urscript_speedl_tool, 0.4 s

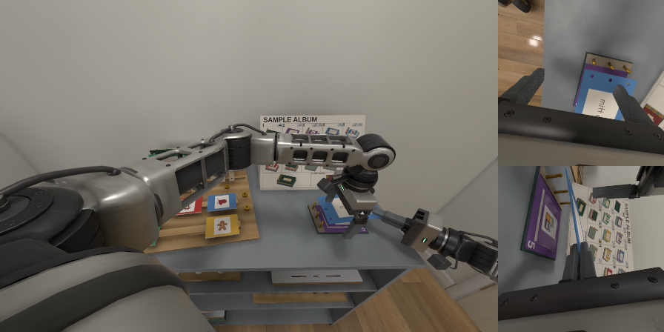R 387 417 314, -70 15 70, -21 -98 0, 1. L 251 392 289, 0 100 0, -1 0 100, 110. Base. Camera 503, 0 60 80, 100 0 0

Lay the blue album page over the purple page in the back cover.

speedl(in_tool([0.024, -0.007, 0.034, 0.02, 0.03, 0.02]), a=5) # right
rq_move(254) # right
speedl(in_tool([0.000, 0.000, 0.000, 0.00, 0.00, 0.00]), a=5) # left
rq_move(0) # left
set_base([0.000, 0.000, 0.000])
